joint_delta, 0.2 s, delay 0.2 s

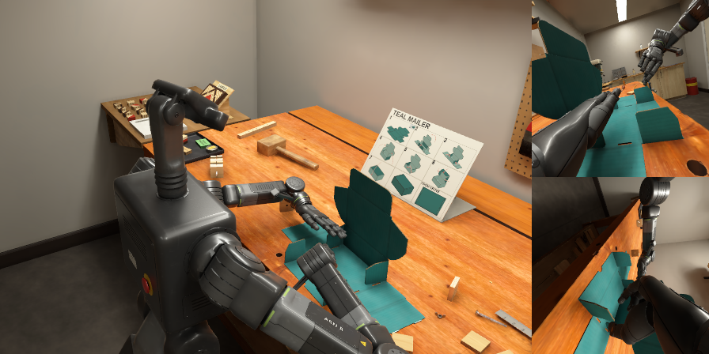R joints 51 51 -71 139 29 -58 -9, 376 -82 93, 64 -7 -76, 11 99 0, 22, tips 15 21 125, 16 73 125, 6 43 74, -10 40 66, -22 39 60. L joints 48 29 -43 54 121 -85 -69, 480 127 31, -34 -56 -76, -22 83 -51, 30, tips 56 -104 74, 27 -144 97, 4 -154 102, -18 -145 97, -40 -124 84. Torso joints 347. Base. Camera -318 -867 934, 47 75 -46, 85 -53 0

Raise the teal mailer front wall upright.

R442502484496387527503490t500509500i500493500m500500500r500500500l501500499 L501495492486497492510500t500500500i500501500m500501500r500500500l499505506 B500500500
